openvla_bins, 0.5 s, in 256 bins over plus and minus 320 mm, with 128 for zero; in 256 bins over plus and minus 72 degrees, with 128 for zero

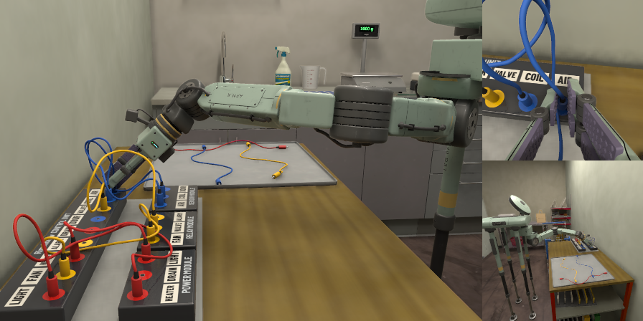R -274 39 917, -73 69 4, -20 -27 94, 12. Base. Camera 357, 0 -96 -27

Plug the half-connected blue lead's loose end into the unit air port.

128 119 125 128 128 128 46 128 128 128
